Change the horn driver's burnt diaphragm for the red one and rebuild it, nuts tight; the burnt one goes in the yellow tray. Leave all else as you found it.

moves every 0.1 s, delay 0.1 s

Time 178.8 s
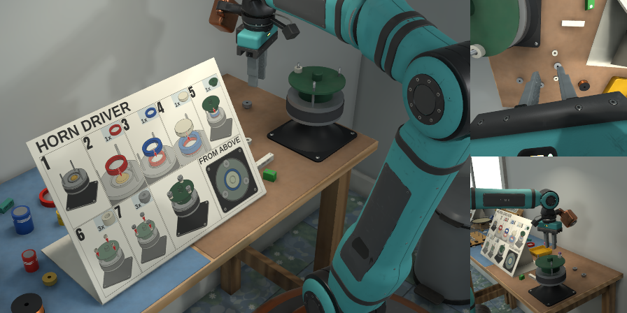C536 R516666553499600500457500410030

R562484535500484499500
R548495526500488499500
R532501516500492499500
R518514508
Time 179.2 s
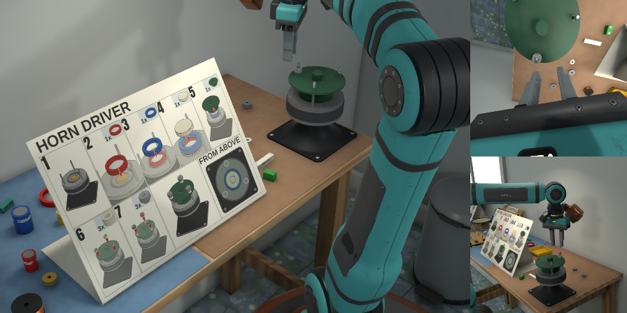C536 R536658565499600500473499404030

R508526504
R504530501
R502527500
R501518499
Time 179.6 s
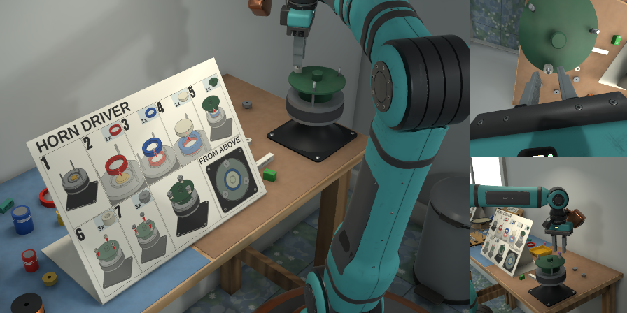C536 R539664566500600499476499403030

hold
hold
hold
hold
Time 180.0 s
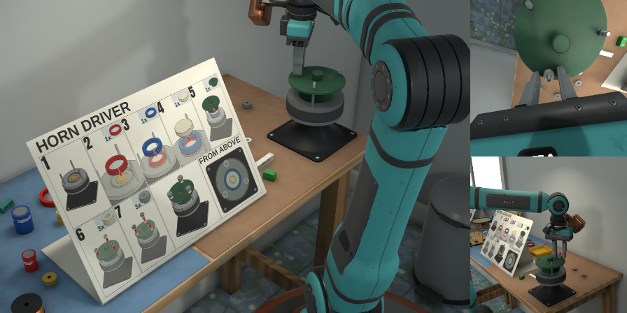C536 R539669566500600499476499403030

hold
R500499499500500500479
hold
hold
hold
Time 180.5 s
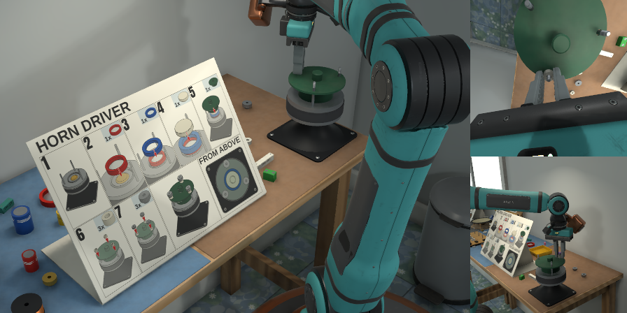C536 R539669566500600499476499403017

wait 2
R501494499
R501487499
R501475499
R500467501
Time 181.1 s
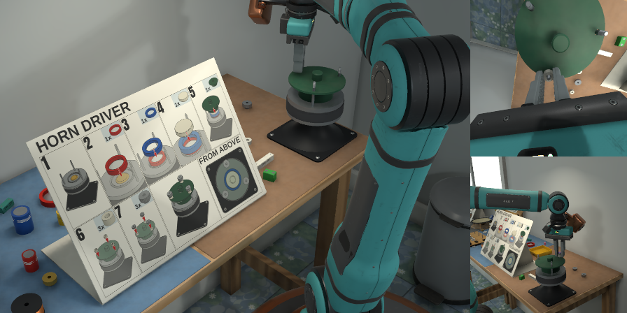C536 R539667566500600499476499403016

R495469507501498500500
R489478516500495500500
R479493531500490500500
R471508544500486500500
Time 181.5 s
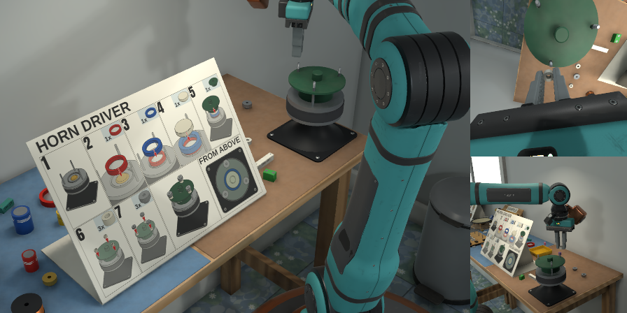C536 R537659569500600500478500402016

R466528553500483500500
R465546553500483500500
R471562544500486501500
R479573531501490501500
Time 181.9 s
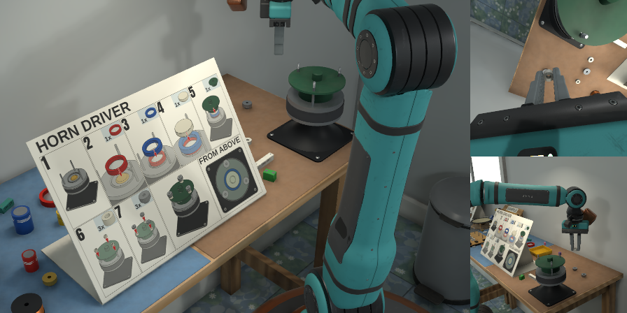C536 R527667585501600499495499400016

R488578517
R494579507
R498573501
R500564499
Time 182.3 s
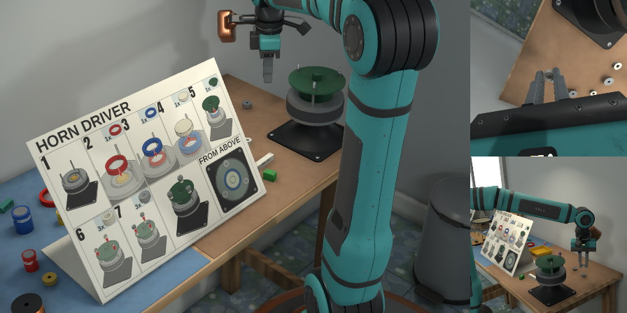C536 R523691591500600500501500400016

R501548498
R501532498500500500500
R501518499
R500508499
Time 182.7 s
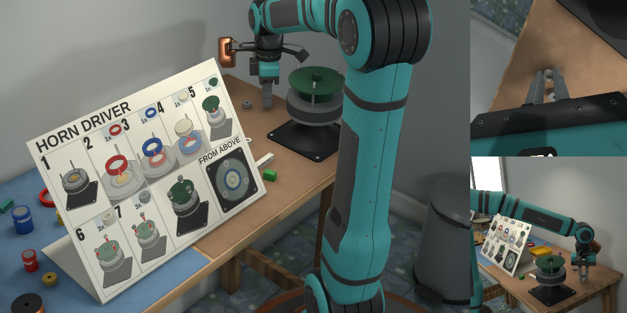C536 R523706591500600500501500400016

hold
hold
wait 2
R500499499500500500514
hold
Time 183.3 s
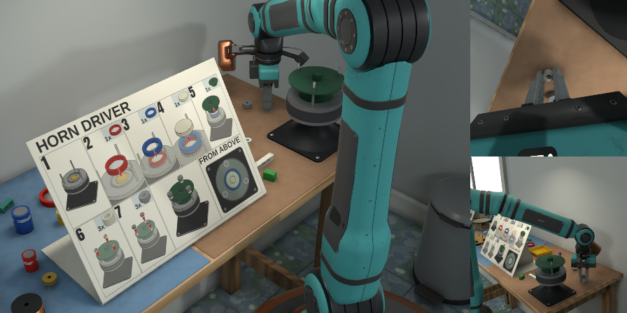C536 R523708591500600500501500400016

hold
hold
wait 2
R500490499
R500478499
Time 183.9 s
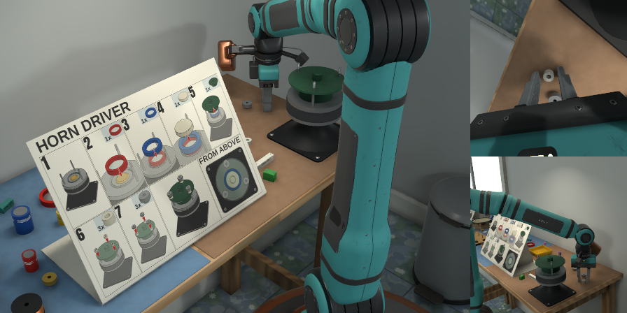C536 R523707591500600500501500400030

R500457499
R500439499
R501425499
R502417497500502500500
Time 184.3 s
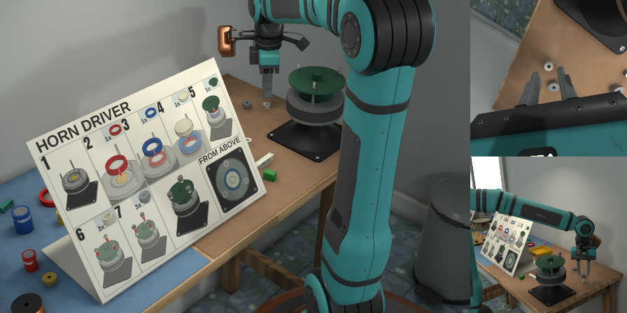C536 R523692591500600500502500400030

R508414489500509500500
R516416477500518500505
R529428461500531500500
R540445446500542500503
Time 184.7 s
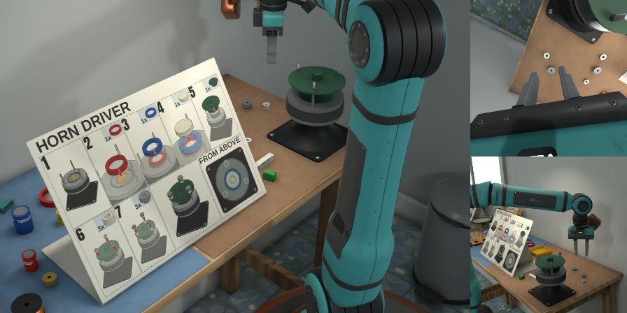C536 R526670587500600500491500400035

R548466436500550500500
R550481432500553500500
R547492437500550499500
R540498446500543499500
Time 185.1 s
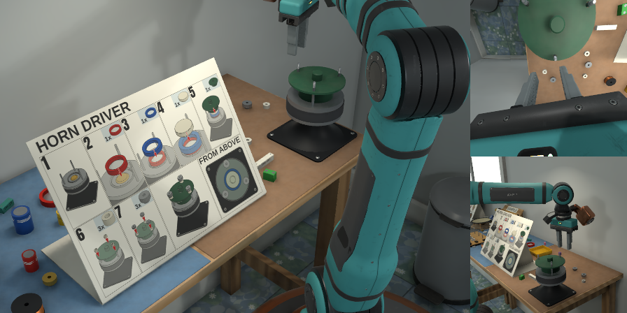C536 R540658569499600500444500417038

R528501463500530499500
R517505477499518499500
R508515489499509499500
R504526495
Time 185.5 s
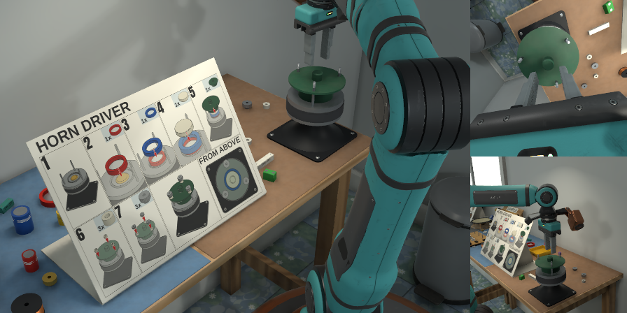C536 R548660557500600500420500441038

R502529498500501500500
R501526499
R501517499
hold
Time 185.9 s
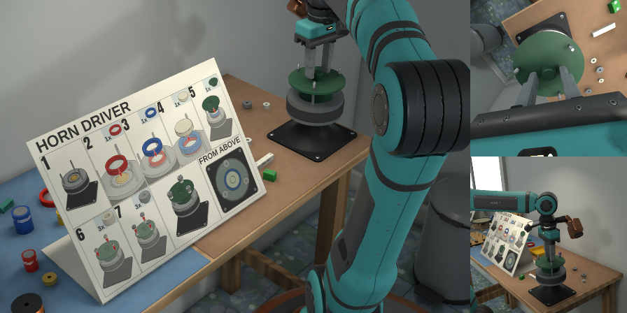C536 R548667557500600500419500441038

hold
hold
hold
R500499499500500500474
hold
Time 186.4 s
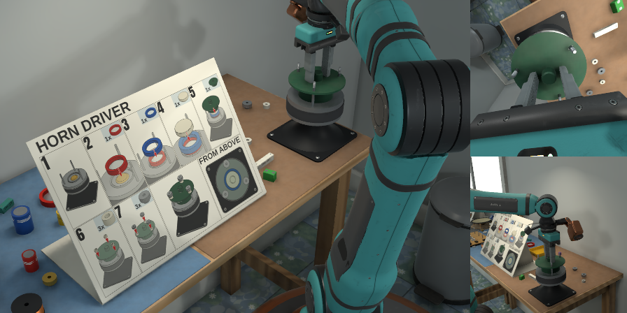C536 R549669557500600500419500441038

hold
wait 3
R501493499
R501484499
R501466499
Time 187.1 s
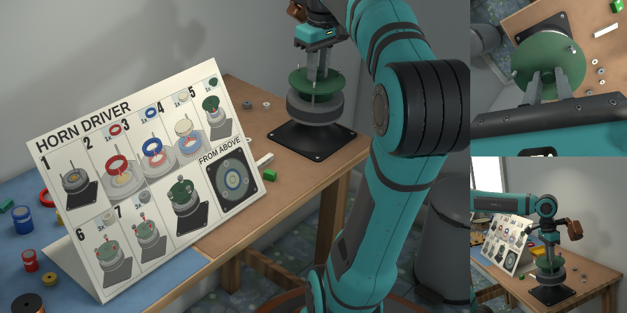C536 R548669557500600500419500441023

R500450499
R500444499
R499448500500501500500
R491463501500503500500
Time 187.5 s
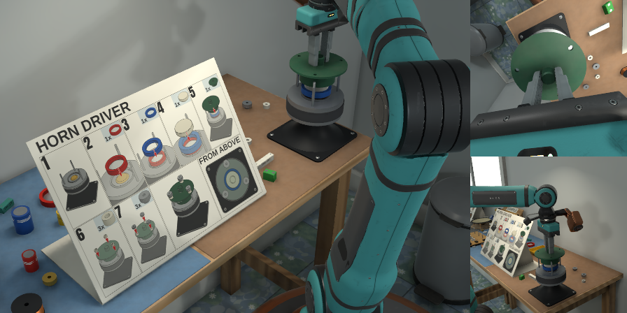C536 R548657557500600500419500441023

R480478503500507500500
R461490507500513500500
R443496511500519500500
R427498514500523500500
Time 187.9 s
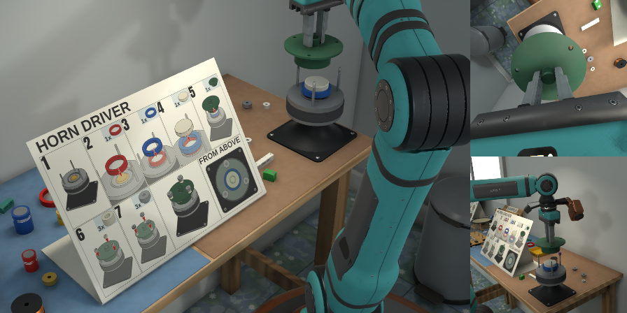C536 R543648558500600500416500446023

R418499516500526501500
R414500516500527501500
R412504517501528501500
R412517516500528501500
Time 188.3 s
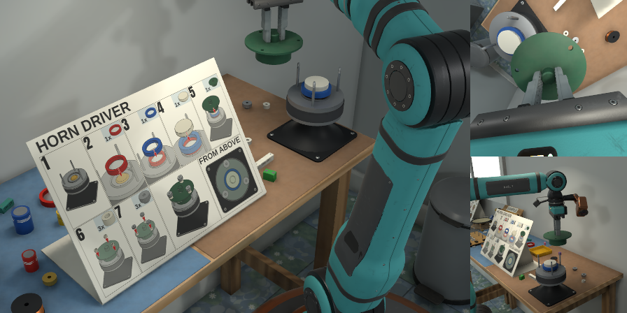C536 R517648564501600500404500473023

R411533517500528501500
R412554516500528501500
R414571516500527501500
R425582513500524501500
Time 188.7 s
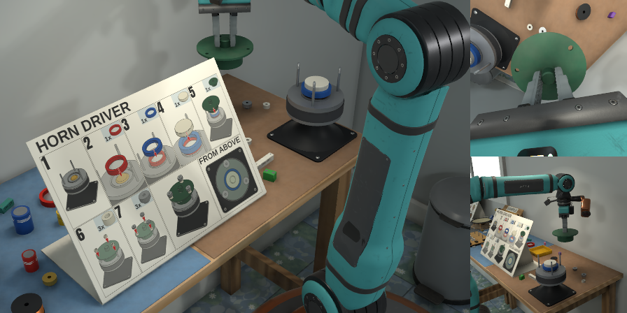C536 R494656569501600500400501499023

R439586510500520501500
R460582506501513501500
R478574503501508501500
R491557501
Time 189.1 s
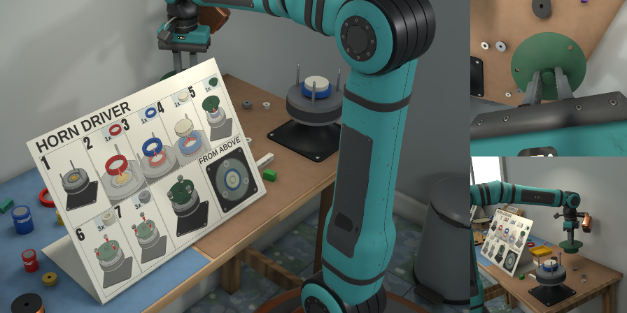C536 R473681573500600499402500521023

R498539500
R501521499
R501510499500500500500
hold
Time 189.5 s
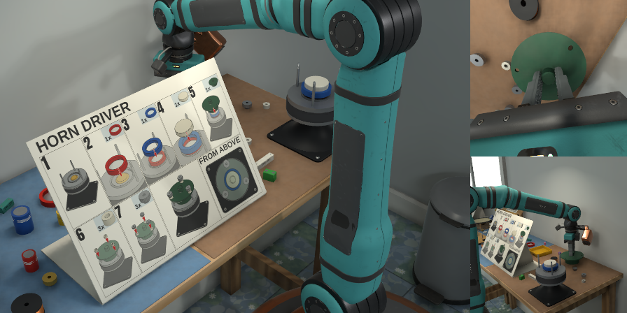C536 R470697573500600500403500524023

hold
hold
R501500499500500500517
hold
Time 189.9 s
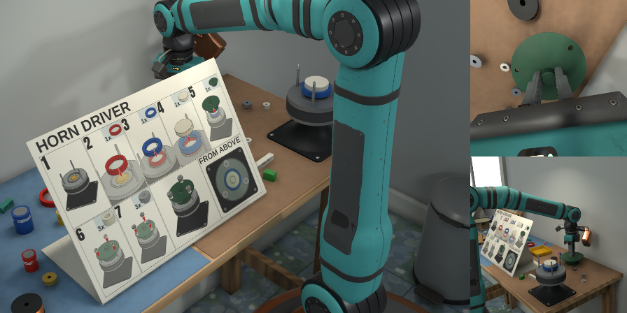C536 R470698573500600500403500524023

hold
hold
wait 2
R500490500
R501479500
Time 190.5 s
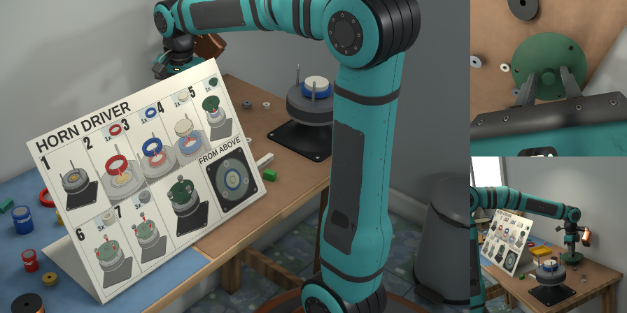C536 R471698573500600500403500524040

R502459499
R507442498500500500503
R519427496
R535421493500500500504
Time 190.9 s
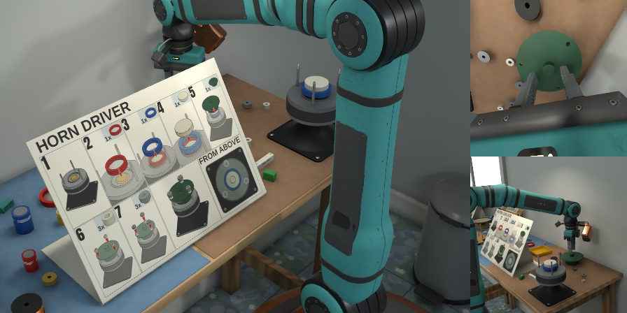C536 R471689573500600500403500524043

R554424489
R569434485500500500504
R578452483
R583470482500500499505
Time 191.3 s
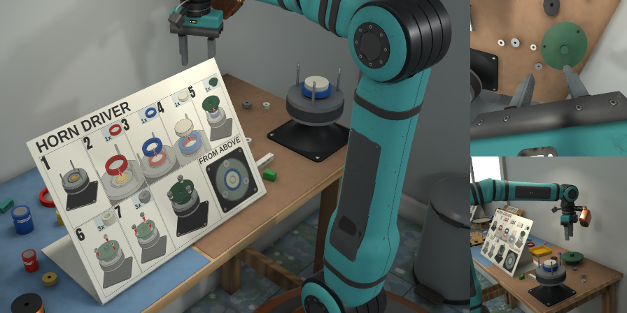C536 R484666571499600500403499524051

R584486481
R585494481500500499504
R585498481
R585499481500500499504
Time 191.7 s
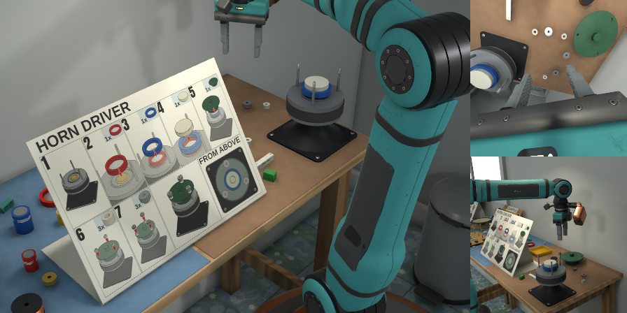C536 R513658564499600500403499524060

R584500482
R580500483
R568501485
R552501488
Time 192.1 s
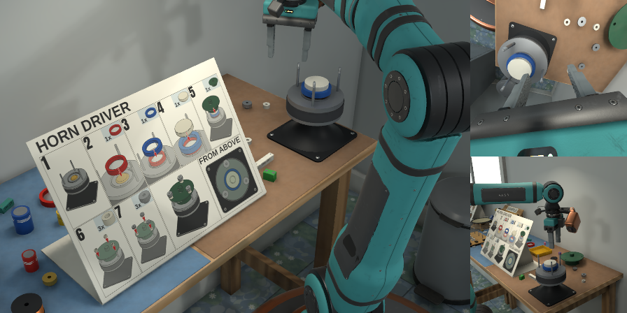C536 R538658559499600500403499524064

R533507492
R519514496500500499503
R509528498
R504539499
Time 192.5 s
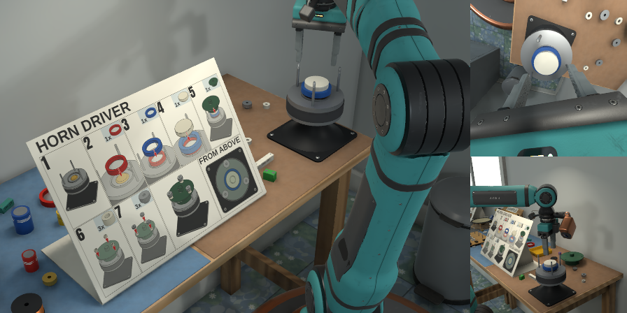C536 R548660557499600500403499525067

R501539499
R501531499
R500518499
hold
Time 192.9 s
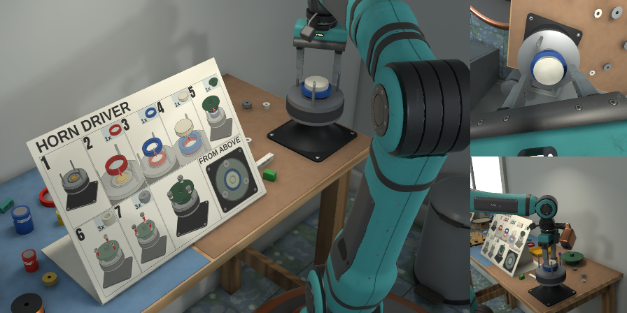C536 R548671557500600500403500524067

hold
hold
R501500499
hold
R501500499500500500475
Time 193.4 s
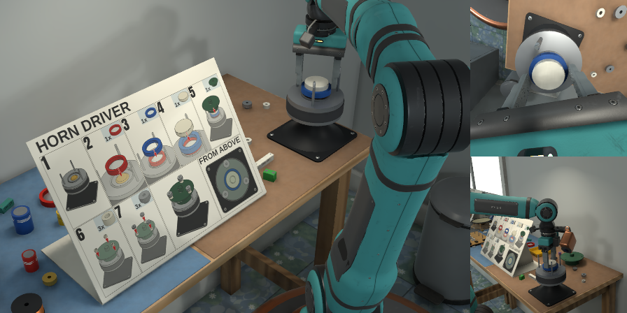C536 R548673557500600500403500524067

hold
hold
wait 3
R500493499
R500485499
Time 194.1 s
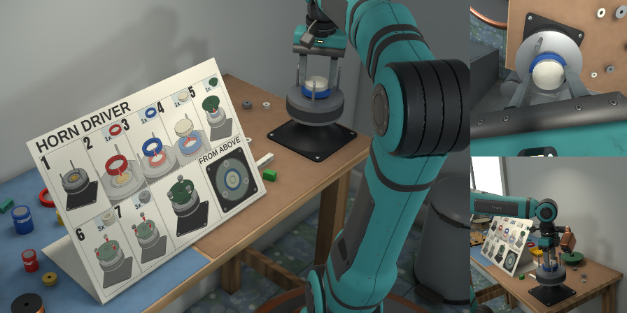C536 R548673557500600500403500524052

R500470499
R501458499
R501454500
R499459501
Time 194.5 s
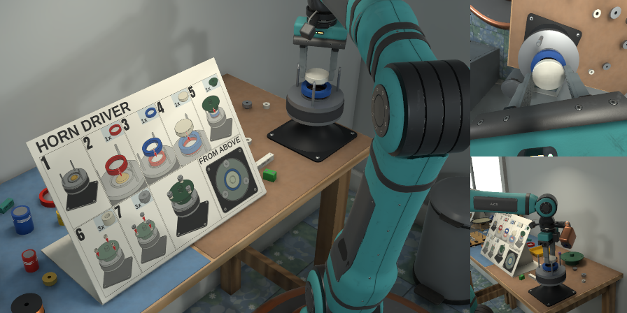C536 R548665557500600500403500524052

R493472507
R485485515
R472494529
R460498542
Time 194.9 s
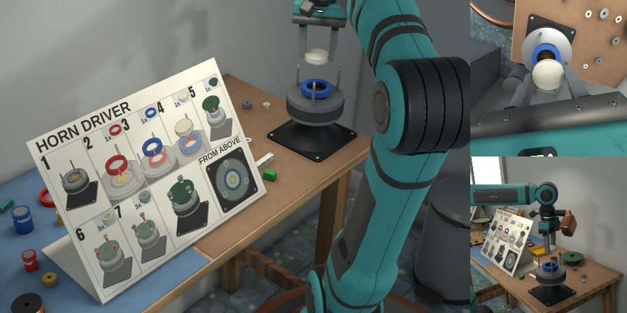C536 R546656559500600500403500524052

R450502552
R445509557
R442525559
R441541560
